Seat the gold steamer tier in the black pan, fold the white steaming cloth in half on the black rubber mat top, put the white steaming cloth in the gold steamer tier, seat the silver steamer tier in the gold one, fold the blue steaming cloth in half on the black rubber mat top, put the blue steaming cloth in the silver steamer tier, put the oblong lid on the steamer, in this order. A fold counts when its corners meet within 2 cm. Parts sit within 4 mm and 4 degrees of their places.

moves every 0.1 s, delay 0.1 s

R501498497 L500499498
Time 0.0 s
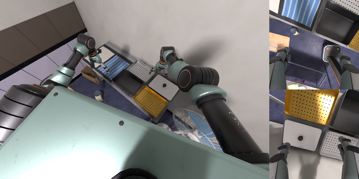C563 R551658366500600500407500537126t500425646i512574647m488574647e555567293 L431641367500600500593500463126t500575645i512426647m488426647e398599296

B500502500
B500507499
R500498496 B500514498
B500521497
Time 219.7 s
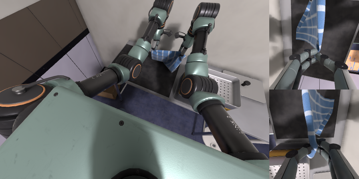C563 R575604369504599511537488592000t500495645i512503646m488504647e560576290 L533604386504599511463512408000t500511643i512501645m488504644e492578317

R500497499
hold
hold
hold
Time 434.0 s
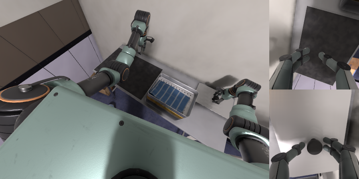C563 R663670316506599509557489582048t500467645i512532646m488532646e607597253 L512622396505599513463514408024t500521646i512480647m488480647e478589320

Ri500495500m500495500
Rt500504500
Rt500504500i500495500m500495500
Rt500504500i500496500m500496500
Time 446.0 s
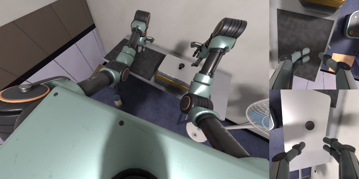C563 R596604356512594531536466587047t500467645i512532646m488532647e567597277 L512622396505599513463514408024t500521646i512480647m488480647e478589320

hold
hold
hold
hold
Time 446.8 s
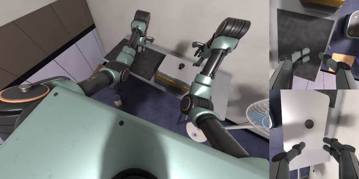C563 R596604356513594532535466587047t500467645i512532646m488532647e567597277 L512622396505599513463514408024t500521646i512480647m488480647e478589320

hold
hold
hold
hold
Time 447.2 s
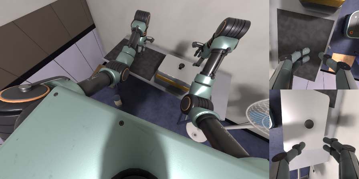C563 R596604356513594532535466587047t500467645i512532646m488532647e567597277 L512622396505599513463514408024t500521646i512480647m488480647e478589320

done
